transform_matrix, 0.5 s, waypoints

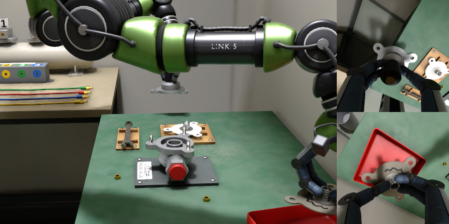R 652 -413 107, -11 10 -99, -69 71 15, 9, tips 0 -13 129, 12 12 130, -12 15 131. L 458 323 122, 0 1 -100, 42 -91 -1, 26, tips 0 21 144, 12 -22 146, -12 -22 146. Base. Camera 366 -1021 457, 6 95 -32, 100 -6 0
right matrix: -0.713 -0.693 -0.106 0.652 -0.701 0.705 0.105 -0.413 0.002 0.149 -0.989 0.107; gripper: 0.009; thumb: 0.000 -0.013 0.129; index: 0.012 0.012 0.130; middle: -0.012 0.015 0.131
left matrix: 0.908 0.418 0.001 0.458 0.418 -0.908 0.007 0.323 0.004 -0.006 -1.000 0.122; gripper: 0.026; thumb: 0.000 0.021 0.144; index: 0.012 -0.022 0.146; middle: -0.012 -0.022 0.146
base: 0.000 0.000 0.000

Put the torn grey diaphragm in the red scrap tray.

right matrix: -0.713 -0.694 -0.100 0.652 -0.701 0.706 0.100 -0.414 0.001 0.141 -0.990 0.096; gripper: 0.000; thumb: 0.000 -0.009 0.127; index: 0.012 0.011 0.129; middle: -0.012 0.011 0.129
left matrix: 0.908 0.418 0.001 0.458 0.418 -0.908 0.006 0.323 0.004 -0.005 -1.000 0.122; gripper: 0.011; thumb: 0.000 -0.003 0.134; index: 0.012 0.002 0.136; middle: -0.012 0.002 0.137
